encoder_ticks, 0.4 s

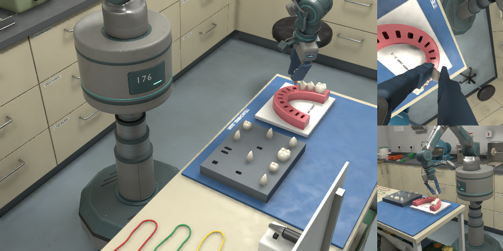R joints -25 45 84 13 61 -47, 547 299 991, -23 11 -97, -87 42 26, 17. Torso joints 255. Base. Camera 1408 -689 1767, -65 45 -61, 57 82 0
1761,2562,3003,2200,2742,1517,17,255,0,0,2048

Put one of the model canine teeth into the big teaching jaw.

1762,2591,3009,2205,2707,1506,9,255,0,0,2048
